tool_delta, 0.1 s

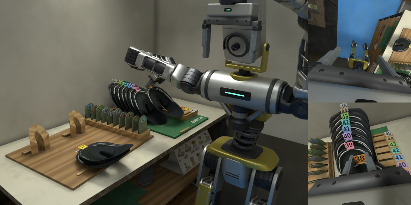R -26 411 1579, -56 70 45, 63 -1 78, 31. L 184 97 672, 0 100 0, -78 0 63, 110. Base. Camera 628, 0 31 95, 100 -1 0

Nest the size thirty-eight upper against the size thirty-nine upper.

R514474502500514501490 L500500500500500500500 B500500500
